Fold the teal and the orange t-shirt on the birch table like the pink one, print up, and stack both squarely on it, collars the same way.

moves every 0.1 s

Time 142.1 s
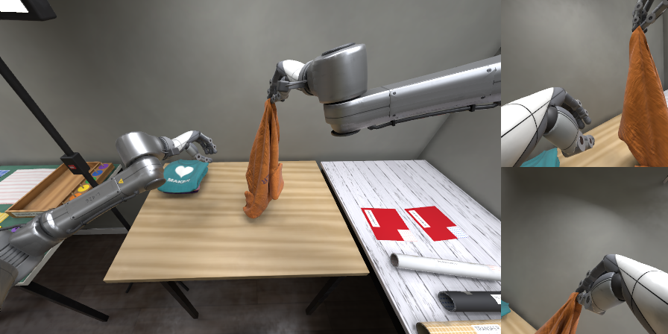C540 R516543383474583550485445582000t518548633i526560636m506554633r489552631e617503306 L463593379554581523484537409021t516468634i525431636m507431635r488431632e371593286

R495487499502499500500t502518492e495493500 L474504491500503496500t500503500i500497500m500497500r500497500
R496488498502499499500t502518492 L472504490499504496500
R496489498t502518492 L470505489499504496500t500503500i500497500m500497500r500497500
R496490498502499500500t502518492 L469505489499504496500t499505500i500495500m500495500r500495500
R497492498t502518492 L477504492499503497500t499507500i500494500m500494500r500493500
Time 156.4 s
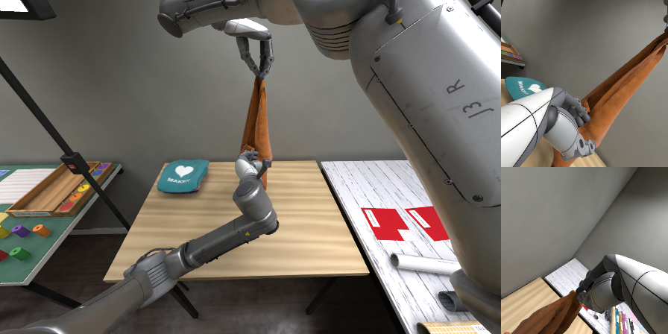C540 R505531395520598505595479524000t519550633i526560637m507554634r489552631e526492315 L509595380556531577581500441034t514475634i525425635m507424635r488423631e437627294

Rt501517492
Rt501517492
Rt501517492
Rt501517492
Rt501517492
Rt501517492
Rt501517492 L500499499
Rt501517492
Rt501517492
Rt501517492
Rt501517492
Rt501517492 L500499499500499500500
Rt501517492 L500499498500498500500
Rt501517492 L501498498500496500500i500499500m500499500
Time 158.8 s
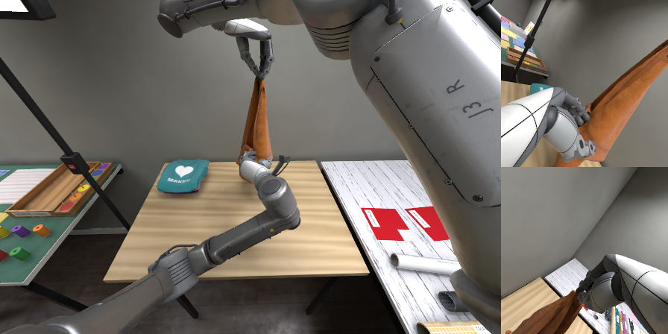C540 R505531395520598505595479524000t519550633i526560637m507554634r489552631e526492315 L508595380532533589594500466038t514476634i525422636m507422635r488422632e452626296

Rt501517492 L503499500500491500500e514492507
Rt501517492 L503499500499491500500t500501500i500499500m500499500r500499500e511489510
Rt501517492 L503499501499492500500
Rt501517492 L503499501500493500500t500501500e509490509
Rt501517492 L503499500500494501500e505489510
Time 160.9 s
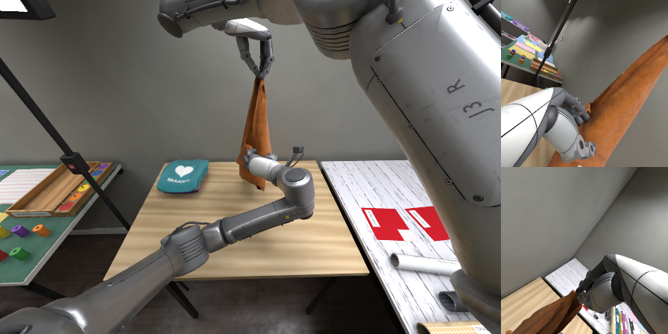C540 R505531395520598505595479524000t519550633i526560637m507554634r489552631e526492315 L510595386512534593599500487041t514478634i525421636m507421635r488420632e458614306

Rt501517492 L500499508500503500500e497499500
Rt501517492 L499499508500502500500
Rt501517492 L499499508500502500500
Rt501517492 L499499507500503500500
Rt501517492 L499499506
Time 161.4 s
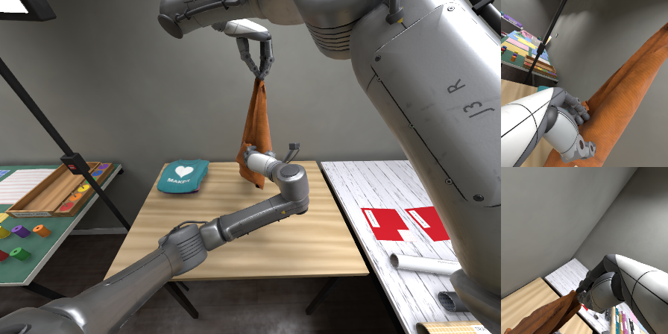C540 R505531395520598505595479524000t519550633i526560637m507554634r489552631e526492315 L510596391517535592598500482041t514478634i525421636m507421635r488420632e456614307

Rt501517492 L499499505500502500500
Rt501517492 L500499504
Rt501517492 L500499502
Rt501517492
Rt501517492 L500498499
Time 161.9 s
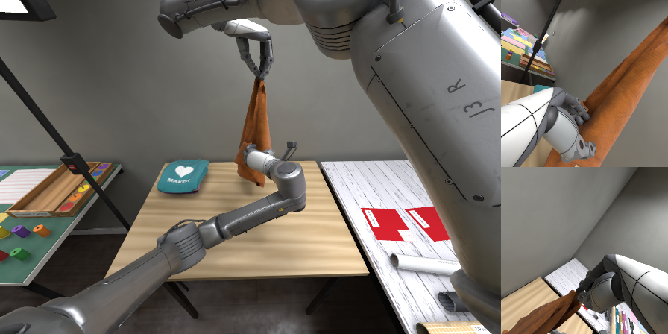C540 R505531395520598505595479524000t519550633i526560637m507554634r489552631e526492315 L510596393519535592598500480041t514478634i525421636m507421635r488420632e456614307

Rt501517492
Rt501517492 L500499499
Rt501517492
Rt501517492
Rt501517492
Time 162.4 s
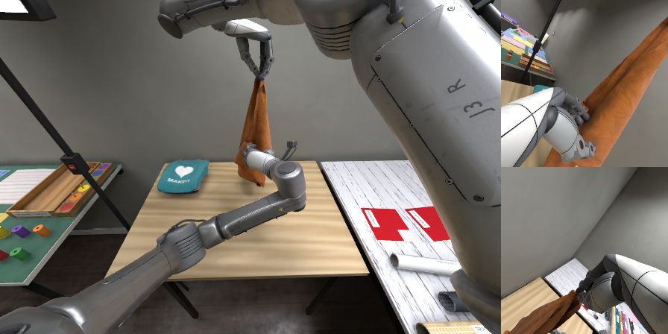C540 R505531395520598505595479524000t519550633i526560637m507554634r489552631e526492315 L510596394519535592598500480041t514478634i525421636m507421635r488420632e456614307

Rt501517492
Rt501517492
Rt501517492
Rt501517492
Rt501517492 Lt500498500i500502500m500502500r500502500
Rt501517492 Lt500495499i500503499r500506500
Rt501517492 L499500499t501486497i499508498m499504499r500507500
Rt501517492 Lt502478494i499512497m499506498
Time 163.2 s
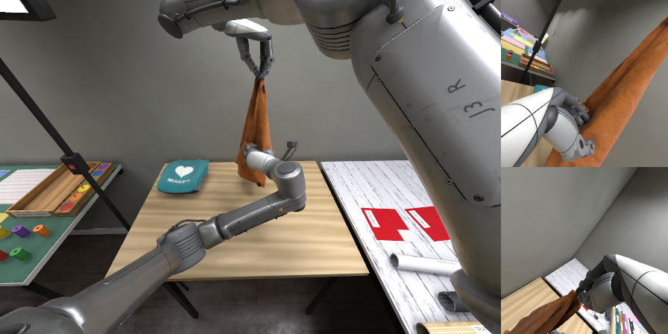C540 R505531395520598505595479524000t519550633i526560637m507554634r489552631e526492315 L509596394519535592598500480031t515472633i525425634m507423635r488425632e456614307

Rt501517492 L499500499t502478494i499512498m500507498r500503500
Rt501517492 Lt500485496i499509499m500506499r500503500
Rt501517492 L499500499t499491498i499507499m500505500r500504500
Rt501517492 Lt499493498i499507498m500505500r500505500
Rt501517492 L499500499t499492497i499509497m500505499r500505500
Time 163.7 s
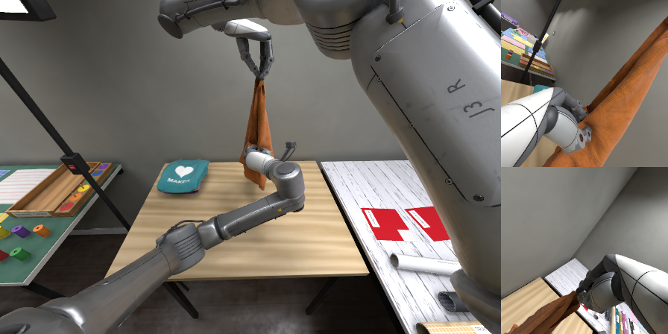C540 R505531395520598505595479524000t519550633i526560637m507554634r489552631e526492315 L509596394519535592598500480003t518453629i524435633m506432634r488431632e455614307

Rt501517492 Lt500491497m500505499r500505500
Rt501517492 L499500499t500490496i499510497
Rt501517492 Lt500490496m500504499r500503500
Rt501517492 L499499499t500489496i499511497m500505499
Rt501517492 L499499499t500489496
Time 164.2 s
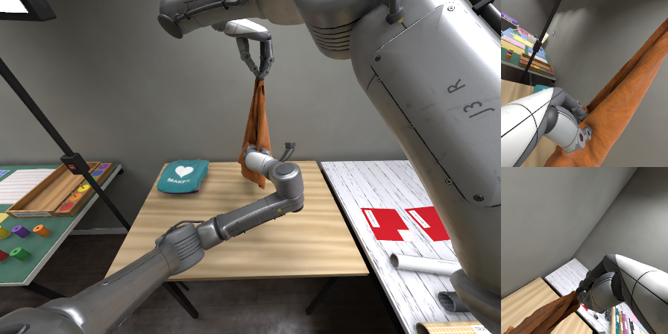C540 R505531395520598505595479524000t519550633i526560637m507554634r489552631e526492315 L508597394519535592598500480002t518453630i524435634m506435634r488436632e455614307

Rt501517492 L499500499t500488495i499512496m500505498r500502499
Rt501517492 L499500499t500487495i499513496m500506498r500503500
Rt501517492 L499500499t500487495
Rt501517492 Lt500487495r500502500
Rt501517492 Lt501486494i499514495m499506498
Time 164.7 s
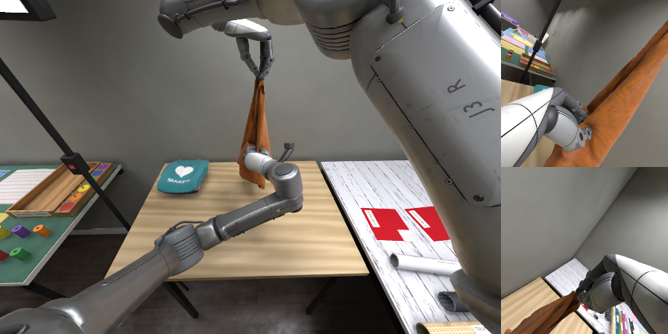C540 R505531395520598505595479524000t519550633i526560637m507554634r489552631e526492315 L508597394519535592598500480001t518453631i524436635m507436634r488439632e454615307

Rt501517492 Lt501485494r500502499
Rt501517492 Lt501485494
Rt501517492 Lt501485494m500506497
Rt501517492 Lt501485494i498514495m500507497
Rt501517492 Lt501485494
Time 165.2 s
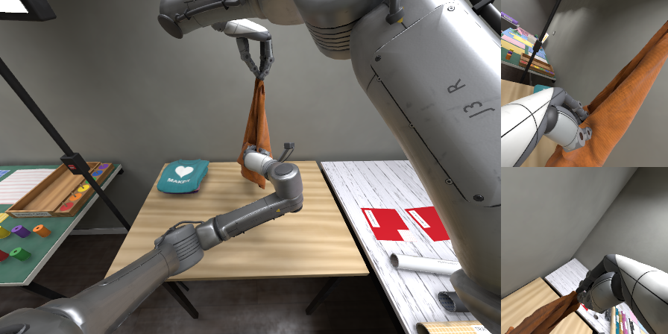C540 R505531395520598505595479524000t519550633i526560637m507554634r489552631e526492315 L508597394519535592598500480001t518453631i525436635m506436635r488440631e454615307

Rt501517492 Lt501484493r500502500
Rt501517492 Lt501484493i498515494
Rt501517492 Lt501484493
Rt501517492 Lt501484493
Rt501517492 Lt501484493
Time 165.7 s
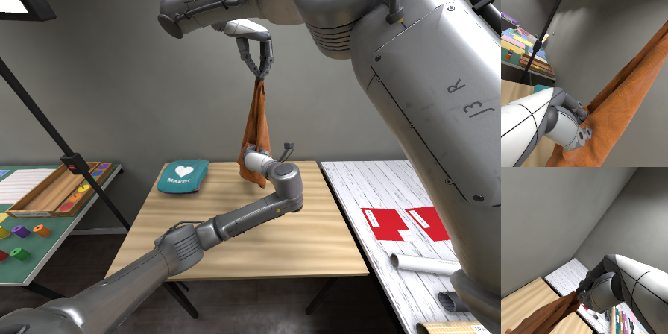C540 R505531395520598505595479524000t519550633i526560637m507554634r489552631e526492315 L508597394519535592598500480001t518453631i525436635m506437635r488441632e454615307

Rt501517492 Lt501484493
Rt501517492 Lt501484493m500507497
Rt501517492 Lt501484493
Rt501517492 Lt501484493
Rt501517492 Lt501484493
R501499498t501517492 L499498498500501500500t501484493
R504499498500498500500t501517492 L495496496499503500500t501484493
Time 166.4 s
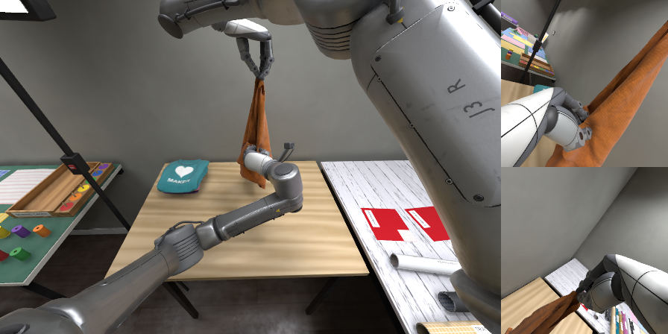C540 R505531395520598505595479524000t519550633i526560637m507554634r489552631e526492315 L508597394519535592598500480001t518453631i525436635m506437635r488441632e454615307

R506499498500495500500t501517492 L491494495498504501500t501484493
R507499497500494500500t501517492 L489492494497505502500t501484493e484500503
R507499497500495500500t501517492e509493498 L490492493497505502500t501484493e484500503
R508499498500495500500t501517492 L489492493497505501500t501484493e485500501
R507499498501494499500t501517492 L489492493496505501500t501484493
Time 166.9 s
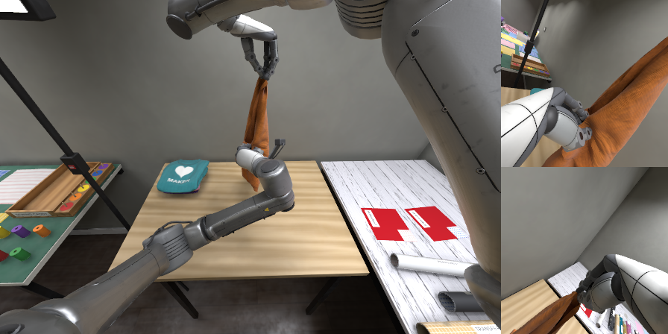C540 R509531395520598507592479533000t519550633i526560637m507554634r489552631e533486314 L502594391527540588596501471001t518453631i525436635m506437635r488441632e446615307

R508499499501494499500t501517492 L489492492496505502500t501484493
R508499498500494500500t501517492 L489491493497505502500t501484493
R509499498500494500500t501517492 L489491493497506502500t501484493
R509499498500493500500t501517492 L489491493496506502500t501484493
R509499498500493500500t501517492 L488491494496506502500t501484493
